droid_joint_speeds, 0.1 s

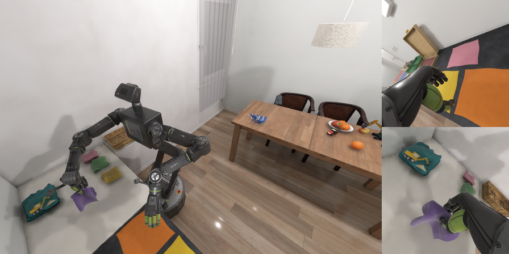R joints 86 3 -96 58 75 -108 152, 545 -59 920, 2 13 -99, -12 -98 -14, 9, tips 17 38 122, 21 62 125, 4 63 125, -13 58 121, -27 59 109. L joints 45 97 -60 126 39 -60 81, 407 460 960, 12 6 -99, -85 -50 -14, 51, tips 15 -14 124, 21 -80 125, 4 -80 125, -13 -80 122, -28 -82 110. Torso joints 435. Base. Camera 559 837 1774, -67 -47 -58, -55 83 -4

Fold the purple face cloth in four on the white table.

[0.03, 0.26, 0.04, 0.32, 0.24, 0.40, 0.14, 1.00, 0.000, 0.000, 0.000, 0.000, 0.000, 0.000, 0.000, 0.000, 0.000, 0.000, 0.000, 0.000, 0.000, 0.000, 0.000, 0.05, 0.04, 0.07, 0.02, 0.12, -0.04, -0.09, 0.46, 0.000, 0.000, 0.000, 0.000, 0.000, 0.000, 0.000, 0.000, 0.000, 0.000, 0.000, 0.000, 0.000, 0.000, 0.000, -0.035, 0.000, 0.000, 0.00]
